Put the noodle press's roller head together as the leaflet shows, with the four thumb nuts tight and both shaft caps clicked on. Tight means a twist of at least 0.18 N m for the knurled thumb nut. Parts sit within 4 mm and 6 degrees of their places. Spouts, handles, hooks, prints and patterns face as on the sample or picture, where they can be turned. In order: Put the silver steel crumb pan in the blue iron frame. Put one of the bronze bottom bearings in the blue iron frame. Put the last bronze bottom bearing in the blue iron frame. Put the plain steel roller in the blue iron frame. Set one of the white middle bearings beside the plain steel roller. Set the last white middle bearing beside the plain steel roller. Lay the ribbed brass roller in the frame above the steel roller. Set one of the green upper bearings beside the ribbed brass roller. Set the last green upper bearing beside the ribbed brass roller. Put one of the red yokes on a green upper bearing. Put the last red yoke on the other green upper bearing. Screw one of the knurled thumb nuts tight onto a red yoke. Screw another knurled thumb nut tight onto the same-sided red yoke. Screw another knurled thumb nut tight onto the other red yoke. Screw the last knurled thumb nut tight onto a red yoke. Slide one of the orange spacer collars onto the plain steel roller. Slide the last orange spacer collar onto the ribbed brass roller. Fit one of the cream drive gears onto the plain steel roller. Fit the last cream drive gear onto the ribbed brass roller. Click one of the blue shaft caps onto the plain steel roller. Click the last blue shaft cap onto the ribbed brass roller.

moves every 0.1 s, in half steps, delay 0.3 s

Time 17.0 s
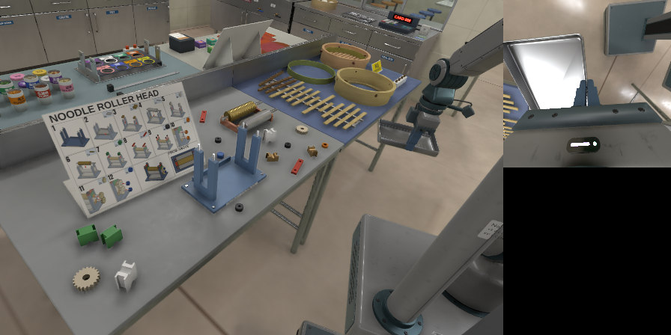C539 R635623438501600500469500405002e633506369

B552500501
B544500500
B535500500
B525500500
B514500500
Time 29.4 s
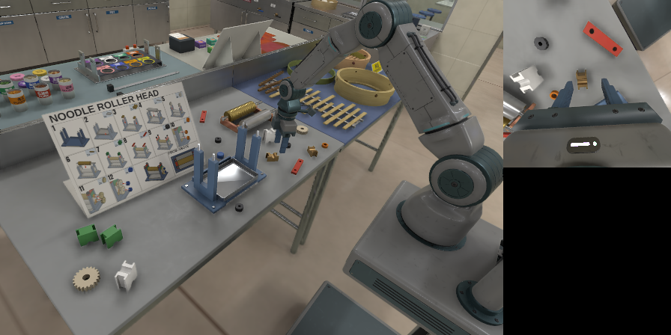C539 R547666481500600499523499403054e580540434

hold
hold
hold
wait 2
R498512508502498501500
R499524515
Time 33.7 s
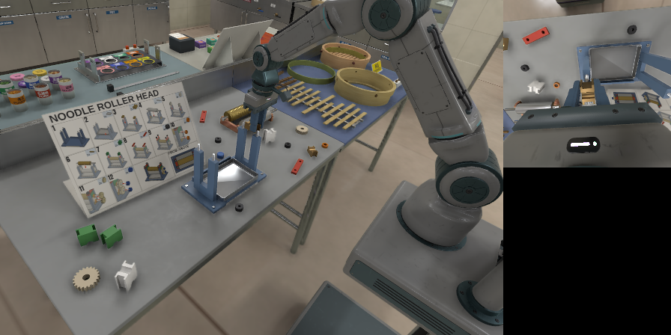C539 R521636459500600501435501424025e569527404

R498500499
hold
hold
hold
hold
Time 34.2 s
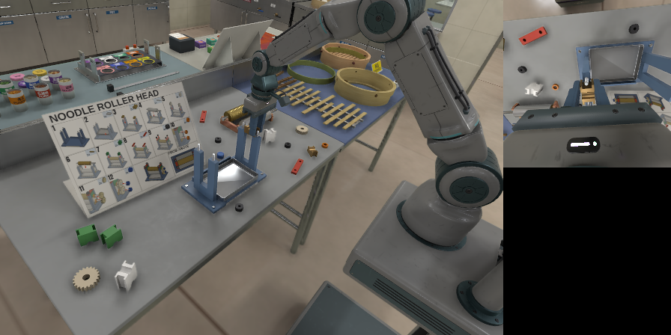C539 R521638459500600501435501424025e569528405

R489502504501502503500
R481502506504502504500
R486502506
hold
hold
hold
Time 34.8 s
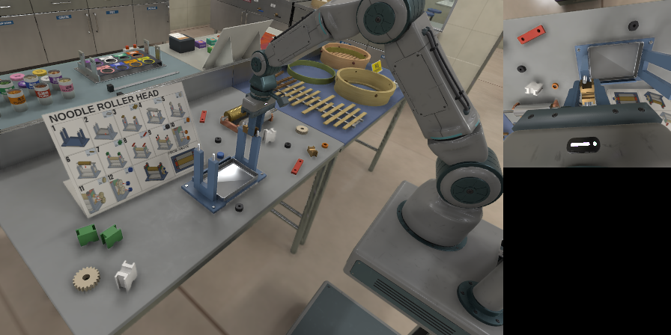C539 R519638459498600503434501425025e568528405

hold
hold
R502502501500502500500
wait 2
R503506499500500500507
R503512499
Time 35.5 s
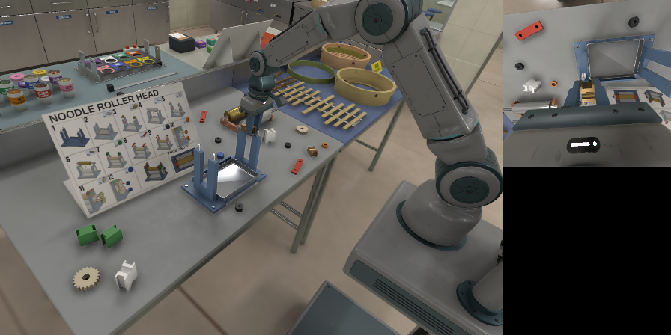C539 R518638460498600503434501425025e568529405

R504518497
R503522499
R503532499499500502500
R501540498503500504500
R498536499510500512500
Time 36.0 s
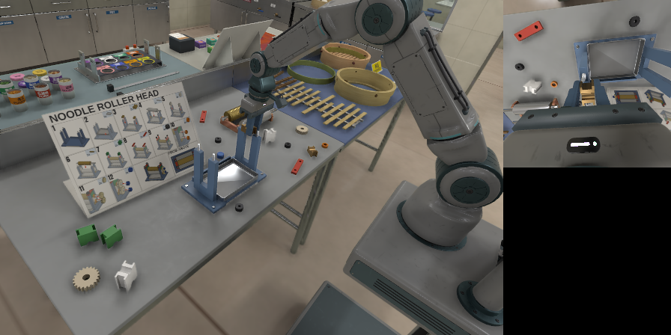C539 R518640460498600503434501425025e567529405

R496528498516500522500
R498520499521500529500
R500518500523500530500
R500514500524500528500
R500514500522500527500
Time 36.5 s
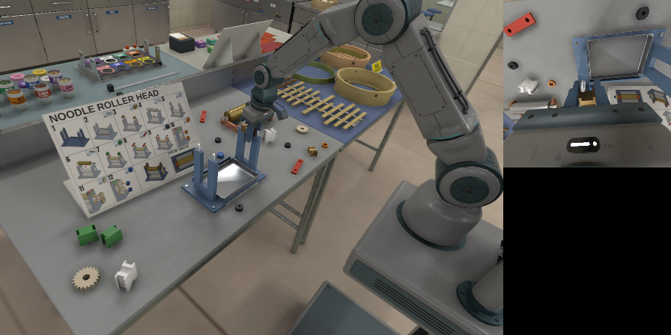C539 R518645460489599511434501425025e568528405

R500516500522500527500
R500514500523500530500
R500512500523500530500
R500512500523500530500
R498512499524500528500
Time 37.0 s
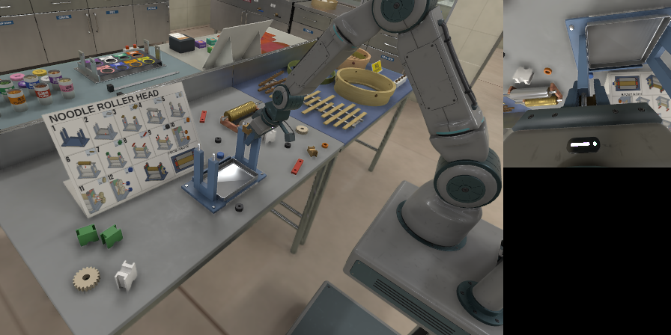C539 R518649461462586534434501425025e578524412

R498512499524500528500
R496512498523500530507e486544545
R496512498522500527500e480550544
R497520496517500520500e474550534
R497534496510500512507e473552527
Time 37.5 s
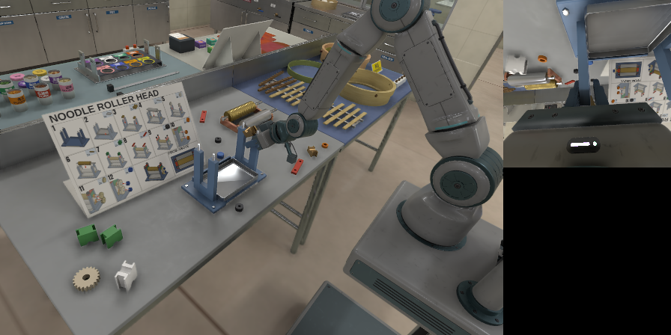C539 R517651461444566550434500425022e579530422

R497544496
R494550495501500503507
R494550495
R494548495500498500507
R494540495
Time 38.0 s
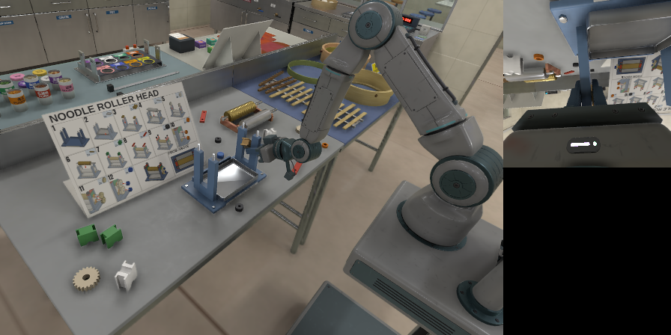C539 R518658461435550558434500425018e574543431

R493530492500500500507
R492518494
hold
hold
hold
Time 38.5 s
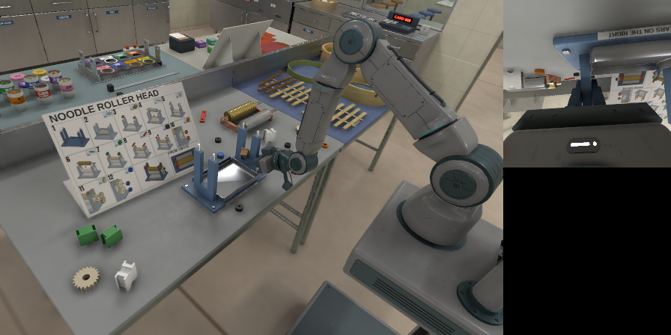C539 R518668461435550557434500425016e570553435

R493504492498500499512
hold
R497502501500502500500
R501500503
hold
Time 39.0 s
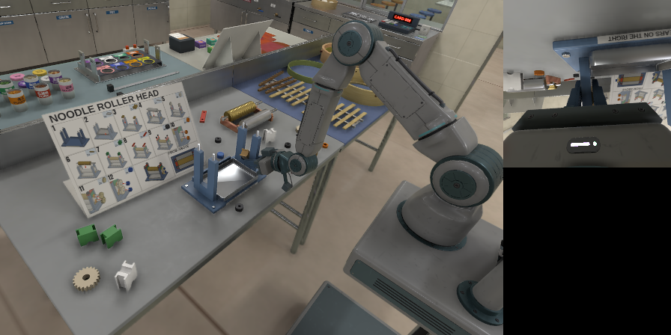C539 R517669460434550556435500424028e569553435

hold
hold
R501500503
hold
hold
hold
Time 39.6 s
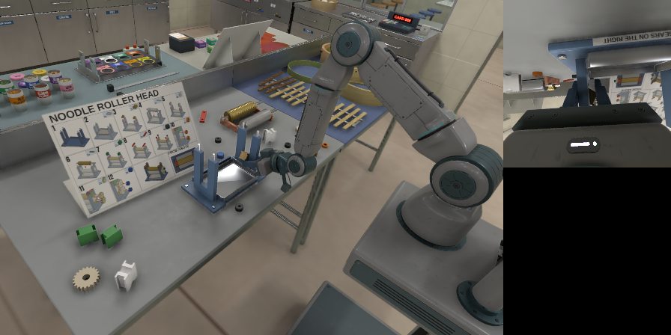C539 R517670460435550557434500425028e569554435

hold
R504480497
R507458495
R509436491
R510424489
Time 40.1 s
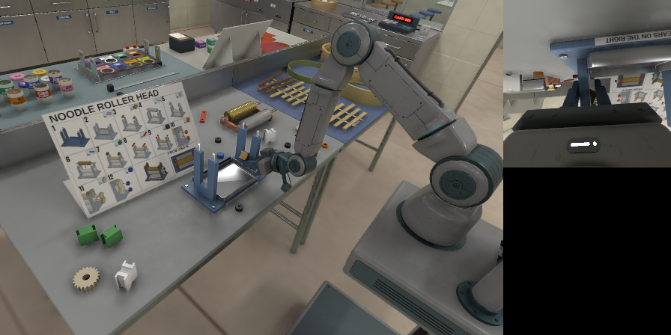C539 R517669461435550557434500425028e569554435

R513420488
R514420489
R512422490
R515422492
R531428500495504497500
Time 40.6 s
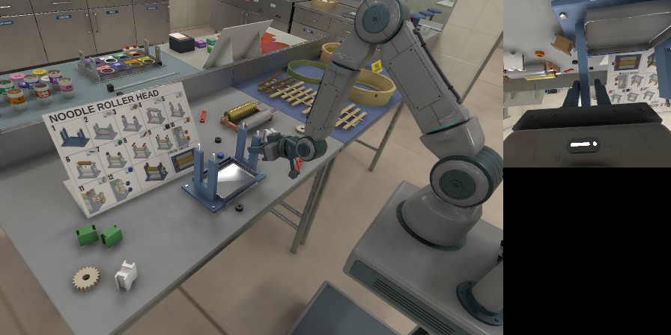C539 R521649458435550557434500425028e578533426

R553440515489510495527
R578472542484516492500
R594508566481520488500
R602526577479522487500
R604530577479522489500
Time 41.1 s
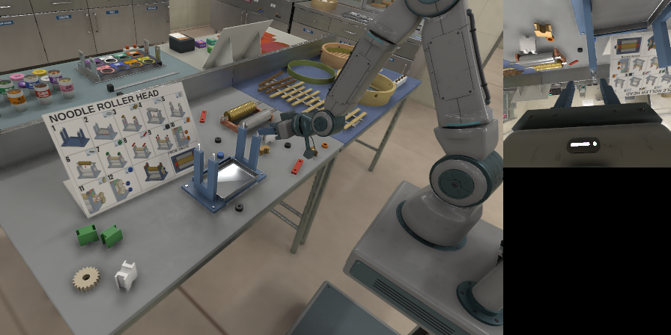C539 R532632461441557558429497430055e594516415

R605530576479524487500e549504536
R602532577481524488500e543508535
R601538576481524488500e533514537
R600544573482524486500
R595554568484524487500
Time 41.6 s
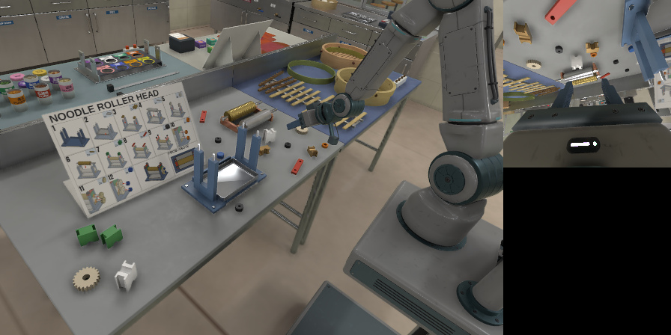C539 R561640481460573556415493448055e608516423

R585570559486526488500
R557586538487524487500
R528592516488520487500
R510574503493514492500
R503550499497508496500
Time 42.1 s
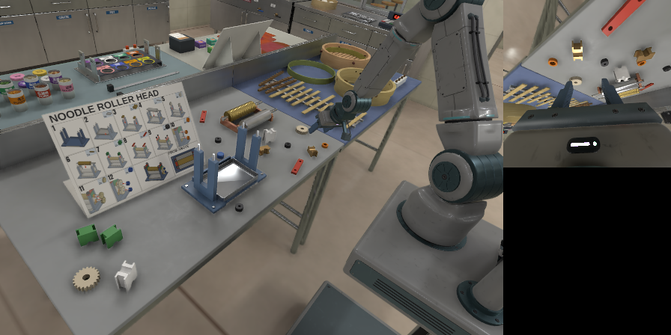C539 R584655496479584551405496468055e611523433

R501524498499504497500
hold
hold
hold
hold
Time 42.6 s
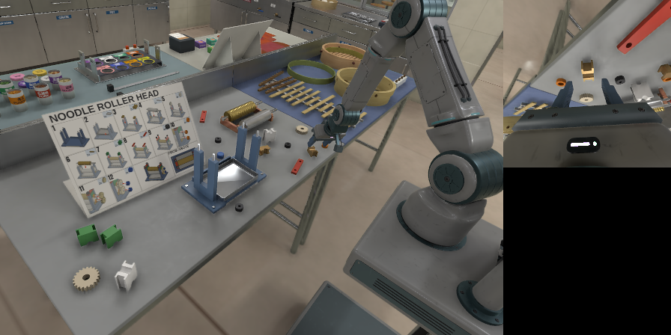C539 R586669497489587548403500477055e601535442

R500500500
hold
R498500499
R498500499
hold
hold
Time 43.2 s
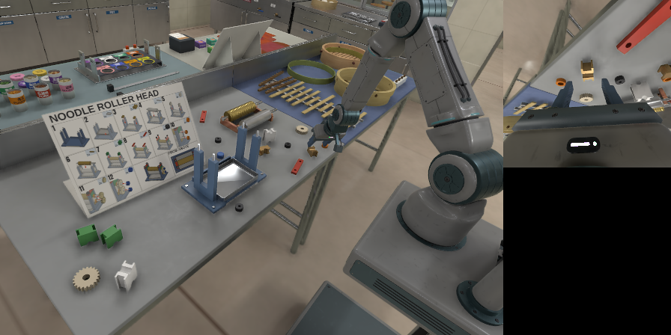C539 R586669497489587548403500477055e600535441

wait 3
R500512500
R498526499
R498538499
R500544500
R500538500
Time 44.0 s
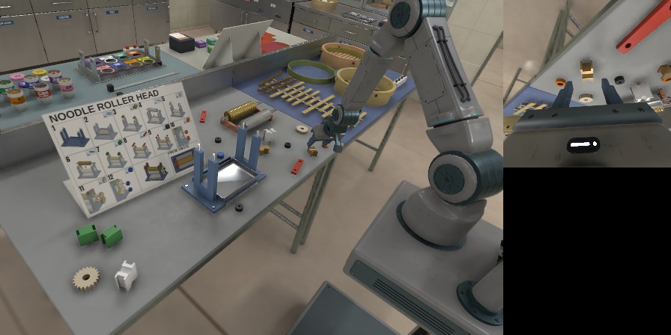C539 R586670497489587548403500477055e600536442

R500526500
R500512500
hold
R500500500
R500500500500500500460
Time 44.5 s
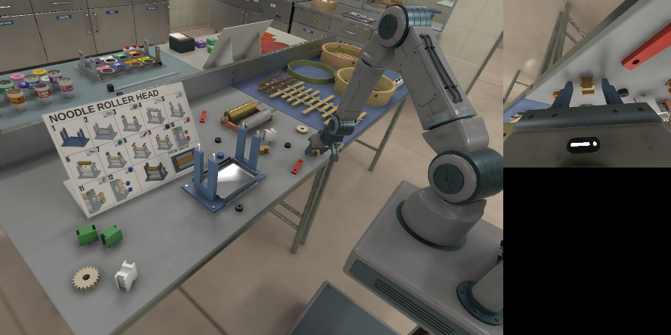C539 R586680497489587548403500477055e598543447

R500500500500500500460
R500500500500500500466
hold
hold
hold
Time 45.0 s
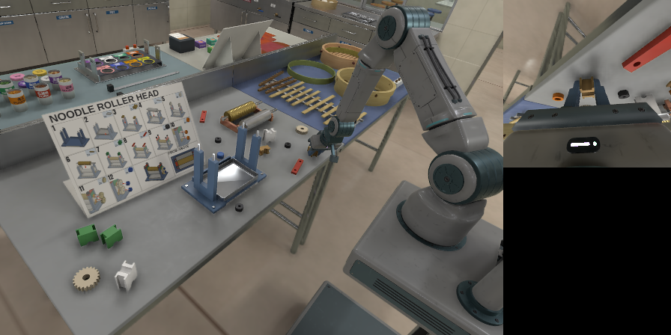C539 R586680497489587548403500477025e598544448

R500480500500498500500
R500456500
R499426497500494500500
R495402493500490500500
R484390478500486500500
R468394457498484499500
R448414434498486499500
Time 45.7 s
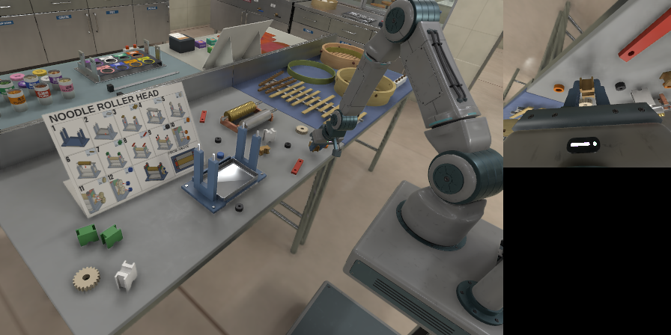C539 R585672497488587547403500474025e600537443

R433438415500486500500
R425456404500484500500
R424466401500484500500
R420474401498486499500
R416476404498486499500
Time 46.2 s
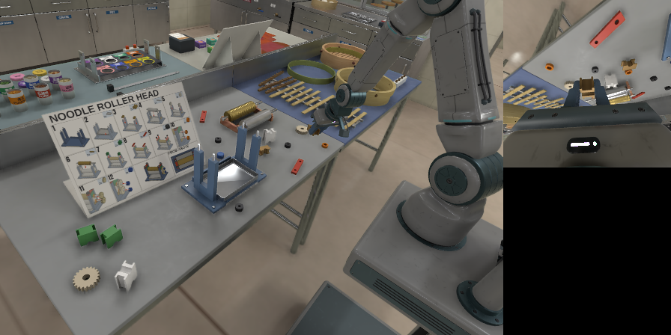C539 R573646481481588544408500460025e600515416

R409476409500484500500
R407476415502484501500
R399476420502484501500
R393476423500484500500
R389476432499484502500
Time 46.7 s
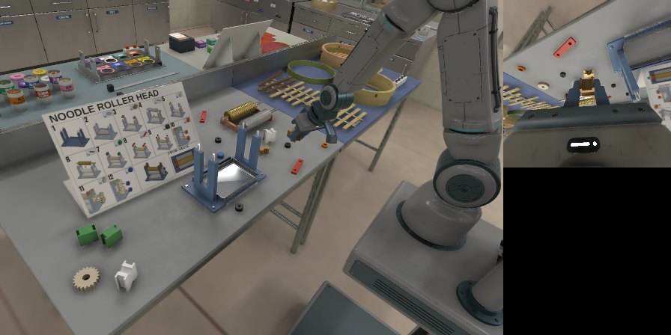C539 R552639458476588541414500449025e591511397

R385474440501484503500
R384476446502484501500
R382476449502484501500
R381478451501484503500
R384484455501486503500
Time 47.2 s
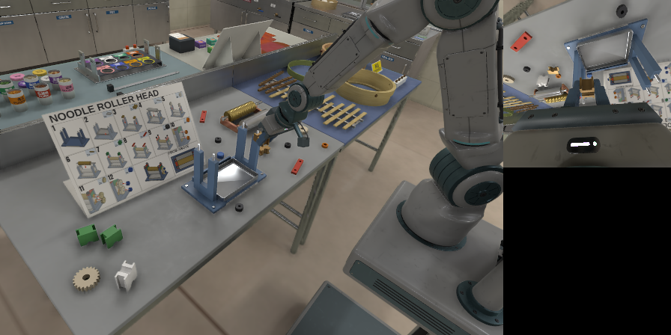C539 R523633439470588538422500437025e579514376

R401504461502486501500
R424526468502488501500
R459536484
R488536496
R502522501
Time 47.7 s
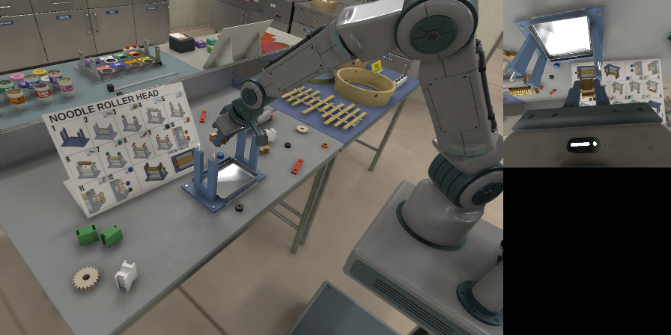C539 R491629427465587534432501427025e567523365

hold
hold
hold
hold
hold
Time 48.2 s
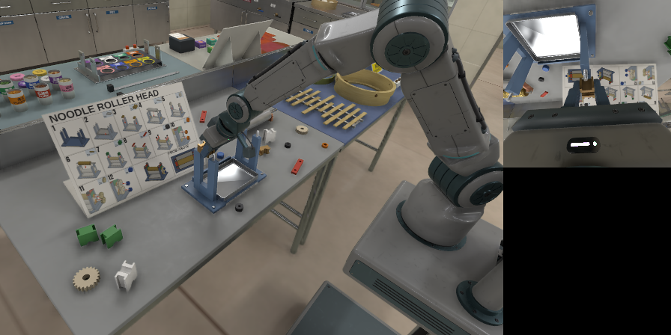C539 R486636425463587533434501425025e561527366

hold
R502504501499498502507
R502510501
R501510503
R500512500
R500514500
R500518500
R500524500503500504500
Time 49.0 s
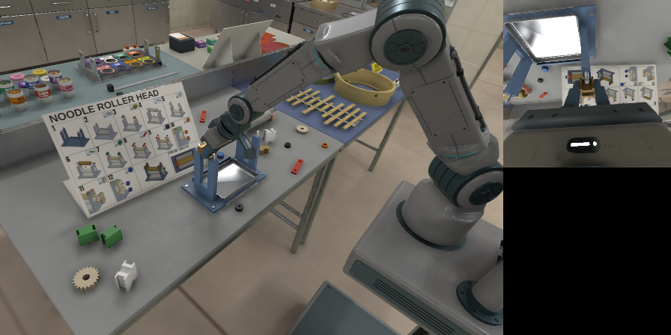C539 R486639425462587533434500424025e561528369

R500530500507500508500
R499528502514500516500
R499522502521500524500
R499518502524500528500e487514503
R500518500522500527500e482520504
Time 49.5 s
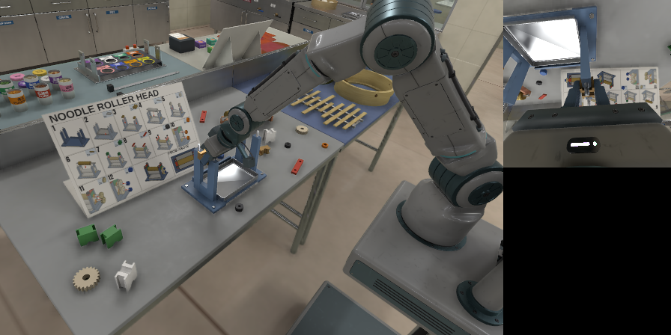C539 R486645425459584536435500424025e558531369

R502518501522500527500
R502520501522500527500
R501528498515500519500
R501538498508500511500
R503544499
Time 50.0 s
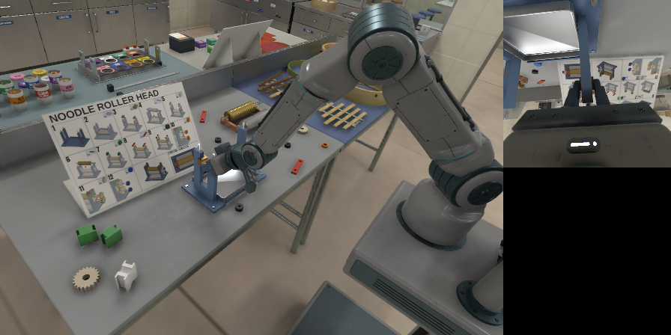C539 R485650426440560552435501424025e552538368

R503548499
R503548499
R504544497
R502534496
R502526496
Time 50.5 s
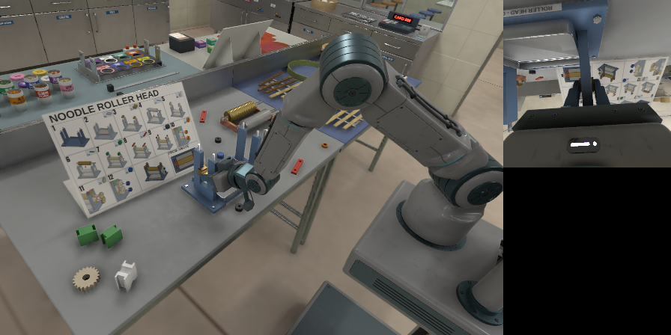C539 R485662426436553556435500424025e544550369

hold
R504510497
R503508499
hold
R501506498496500498512
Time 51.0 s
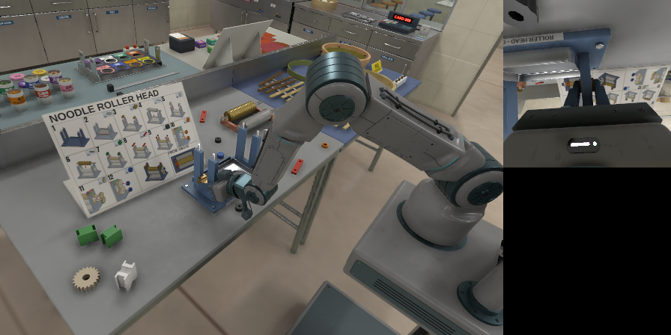C539 R485668426435552556435500424025e542555369

hold
R500506500499500497500
hold
hold
hold
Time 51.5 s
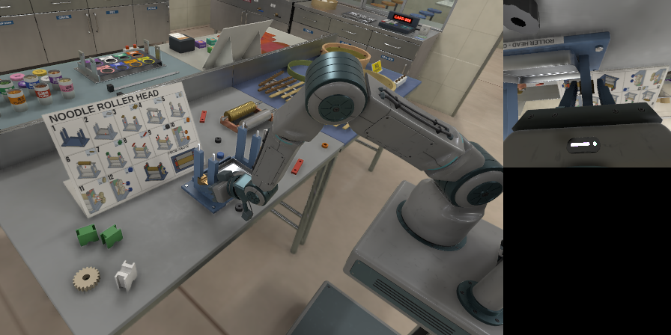C539 R486669425436553555435500424037e542555369

R514494489
R527486478
R536480469
R542480465
R547478461497500496500
